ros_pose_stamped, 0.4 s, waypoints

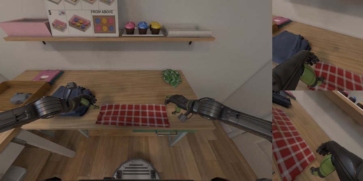R 414 -206 956, 18 7 -98, 88 42 20, 54, tips 15 12 124, 21 81 125, 4 81 125, -12 82 122, -28 84 109. L 419 241 988, 21 -62 -76, -81 -54 22, 54, tips 15 -12 124, 21 -81 125, 4 -82 125, -12 -82 121, -28 -84 109. Base. Head 0 46. Camera 102 1 1428, 70 0 -72, 0 -100 0
right_pose: {position: {x: 0.4141, y: -0.2064, z: 0.9559}, orientation: {x: 0.531, y: 0.842, z: 0.080, w: 0.058}}
right_gripper: {position: 0.0540}
right_thumb: {thumb_x: 0.0154, thumb_y: 0.0122, thumb_z: 0.1243}
right_index: {index_x: 0.0207, index_y: 0.0812, index_z: 0.1251}
right_middle: {middle_x: 0.0035, middle_y: 0.0812, middle_z: 0.1254}
right_ring: {ring_x: -0.0124, ring_y: 0.0821, ring_z: 0.1218}
right_little: {little_x: -0.0279, little_y: 0.0840, little_z: 0.1092}
left_pose: {position: {x: 0.4194, y: 0.2408, z: 0.9882}, orientation: {x: 0.842, y: -0.412, z: 0.244, w: 0.248}}
left_gripper: {position: 0.0542}
left_thumb: {thumb_x: 0.0150, thumb_y: -0.0122, thumb_z: 0.1245}
left_index: {index_x: 0.0213, index_y: -0.0809, index_z: 0.1251}
left_middle: {middle_x: 0.0042, middle_y: -0.0817, middle_z: 0.1255}
left_ring: {ring_x: -0.0121, ring_y: -0.0816, ring_z: 0.1211}
left_little: {little_x: -0.0275, little_y: -0.0841, little_z: 0.1094}
base: {forward: 0.0000, left: 0.0000, turn_left: 0.000}
head: {pan: 0.001, tilt: 0.799}

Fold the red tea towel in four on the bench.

right_pose: {position: {x: 0.4108, y: -0.1679, z: 0.9561}, orientation: {x: 0.463, y: 0.884, z: 0.054, w: 0.041}}
right_gripper: {position: 0.0542}
right_thumb: {thumb_x: 0.0154, thumb_y: 0.0120, thumb_z: 0.1243}
right_ring: {ring_x: -0.0123, ring_y: 0.0823, ring_z: 0.1219}
right_little: {little_x: -0.0280, little_y: 0.0843, little_z: 0.1090}
left_pose: {position: {x: 0.4324, y: 0.2068, z: 0.9861}, orientation: {x: 0.742, y: -0.596, z: 0.239, w: 0.191}}
left_thumb: {thumb_x: 0.0151, thumb_y: -0.0126, thumb_z: 0.1243}
left_index: {index_x: 0.0213, index_y: -0.0810, index_z: 0.1250}
left_middle: {middle_x: 0.0043, middle_y: -0.0818, middle_z: 0.1255}
left_little: {little_x: -0.0276, little_y: -0.0843, little_z: 0.1092}
